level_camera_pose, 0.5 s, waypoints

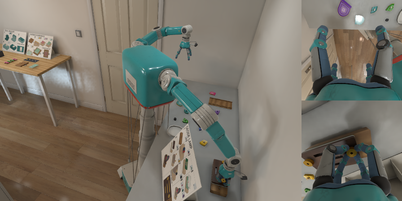R 433 994 646, 0 100 1, -99 1 -13, 19, tips 0 -18 122, 17 0 122, 0 15 123, -15 0 122. L 291 619 1557, 0 100 0, 45 0 -89, 126, tips 0 73 123, 73 0 123, 0 -73 123, -73 0 123. Base. Camera 1058, 1 57 82, 100 -2 0
R608749411500600501401501487019t500500500i500500500m500500500r500500500 L573655639500600500545500411126t500500500i500500500m500500500r500500500 B500500500

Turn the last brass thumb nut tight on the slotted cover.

R608748411500600501448499586004t500515492i479499489m501480489r519499489
